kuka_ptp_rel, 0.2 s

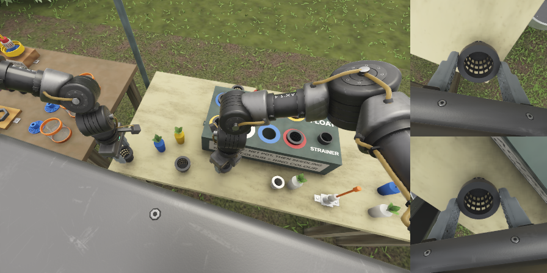R joints 78 -9 -115 93 -68 -13 130, 377 33 60, 0 0 -100, 88 -47 0, 57. L joints 77 65 -121 126 -56 -28 72, 304 393 66, 0 0 -100, -95 -31 0, 56. Torso joints 827. Base. Camera 113 21 719, 46 15 -87, 31 -95 0

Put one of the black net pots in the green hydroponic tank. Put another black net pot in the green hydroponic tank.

R: PTP_REL {A1 2.96, A2 2.38, A3 1.77, A4 5.09, A5 -1.61, A6 1.18, A7 2.33}
R: GRIP(54.5)
L: PTP_REL {A1 5.79, A2 -2.05, A3 1.81, A4 5.33, A5 -7.53, A6 3.40, A7 9.04}
L: GRIP(53.9)
